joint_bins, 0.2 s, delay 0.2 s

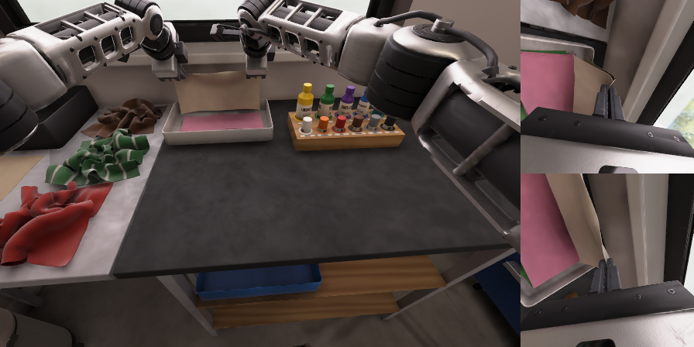R joints 96 4 -91 38 -115 59 -45, 740 -78 148, 70 -1 -71, 71 -5 70, 3. L joints 94 9 -85 36 69 -55 -62, 755 122 147, 70 -7 -72, 71 -5 70, 2. Torso joints 372. Base. Head -8 45. Camera 121 -11 367, 70 -10 -71, -14 -99 0

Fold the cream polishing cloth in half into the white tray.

126 130 127 134 128 131 131 7 126 130 128 133 127 125 130 7 128 128 128 128 128 128
